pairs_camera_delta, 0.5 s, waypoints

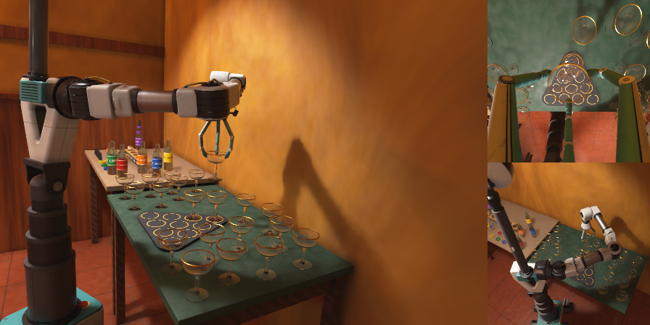R -114 -34 1326, -7 97 21, 2 21 -98, 79, tips 0 -46 199, 41 23 200, -39 23 199. Base. Camera 534, 7 -98 -20

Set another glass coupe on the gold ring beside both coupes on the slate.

position x=-33 y=+53 z=-76 rotation rx=-0.4 ry=-0.1 rz=+0.3 grip=-15 thumb thumb_x=+0 thumb_y=+11 thumb_z=-1 index index_x=-15 index_y=-9 index_z=-2 middle middle_x=+14 middle_y=-8 middle_z=-2 | base forward=+0 left=+0 turn_left=+0.0
